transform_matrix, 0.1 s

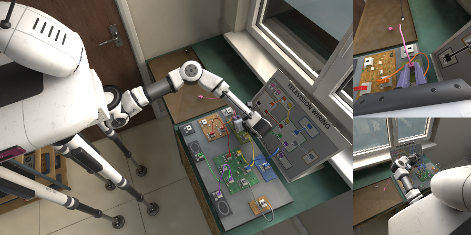R 773 -120 71, 0 72 -70, 100 0 0, 14. Base. Camera 377 -591 1006, 11 54 -83, 93 -36 -11
matrix: 0.000 1.000 0.004 0.773 0.698 -0.003 0.716 -0.120 0.716 0.003 -0.698 0.071; gripper: 0.014
base: 0.000 0.000 0.000

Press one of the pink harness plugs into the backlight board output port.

matrix: 0.003 1.000 0.001 0.773 0.706 -0.003 0.709 -0.120 0.709 -0.001 -0.706 0.064; gripper: 0.000
